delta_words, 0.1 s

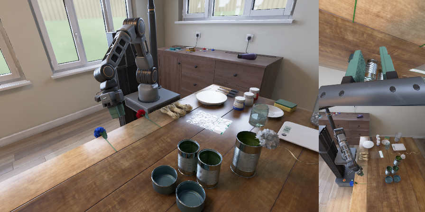R -203 385 668, 24 91 -33, 35 23 91, 30. Camera 1284, -2 47 88, 100 5 0

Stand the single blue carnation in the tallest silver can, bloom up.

R left 29 down 11 away 7 tipaway 1 cw 8 tipright 4
